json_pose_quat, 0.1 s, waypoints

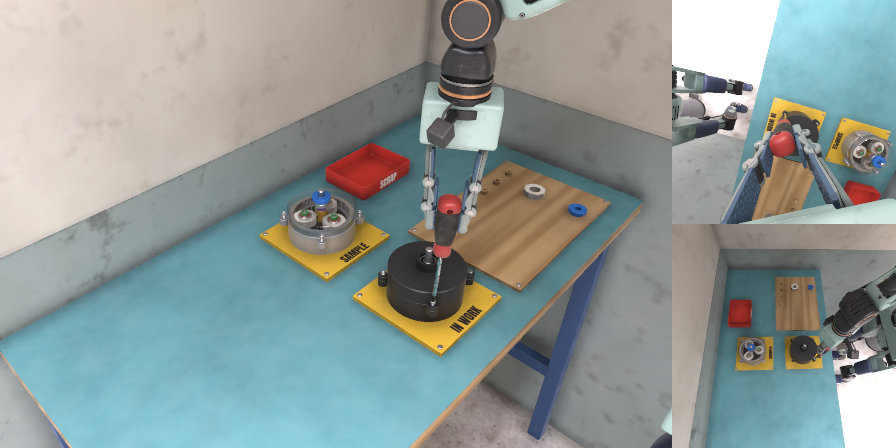R 439 136 1096, 1 0 -100, 85 53 1, 32. Base. Camera 83 720 1583, 56 -57 -60, -72 -70 -1
{"arm": {"position": [0.439, 0.136, 1.096], "rotation": [0.002, 0.486, 0.874, 0.003], "gripper": 0.032}, "base": [0.000, 0.000, 0.000]}

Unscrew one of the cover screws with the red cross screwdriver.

{"arm": {"position": [0.440, 0.135, 1.094], "rotation": [0.000, 0.348, 0.938, 0.000], "gripper": 0.000}}
